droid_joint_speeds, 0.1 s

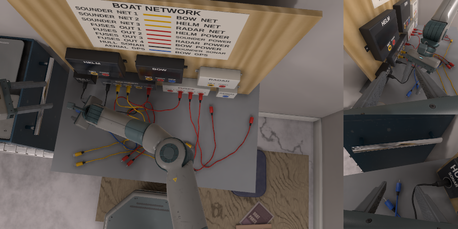R joints 78 -12 -111 59 -95 32 7, 630 317 70, 22 55 -81, 94 -35 1, 76. L joints 81 72 -91 90 -44 49 -67, 631 379 266, 36 -72 -59, -89 -45 0, 77. Torso joints 827. Base. Camera 394 -110 1271, 21 2 -98, 11 -99 0

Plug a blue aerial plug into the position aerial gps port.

[0.07, 0.03, 0.00, 0.13, -0.05, 0.02, 0.13, 0.63, 0.00, 0.00, 0.00, 0.00, 0.00, 0.00, 0.00, 0.40, 0.000, 0.000, 0.000, 0.00]
